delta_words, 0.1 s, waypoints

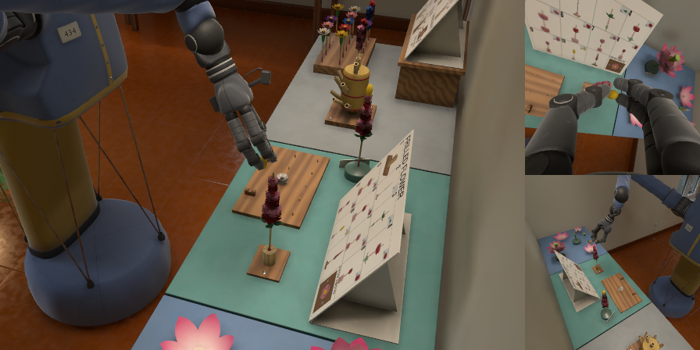R 9 660 906, 45 82 -34, -13 -32 -94, 7, tips 0 -15 176, 15 11 177, -15 17 178. Camera 981, 0 62 79, 100 -1 0

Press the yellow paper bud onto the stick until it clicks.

R right 4 near 1 tipnear 2 close 7t500504498i500500500m500493498
